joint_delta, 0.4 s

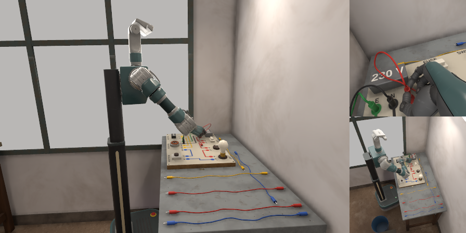R joints 41 14 -88 92 -16 -78 151, 523 115 850, 50 51 -70, 72 -69 0, 1, tips 19 36 106, 19 59 107, 6 45 63, -10 43 56, -22 42 50. Torso joints 788. Base. Camera -75 -1246 1323, 27 94 -22, 96 -28 -2

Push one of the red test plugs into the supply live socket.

R498498500491497507503499t500509496i501491496m500500500r500500500l500500500 B500500500
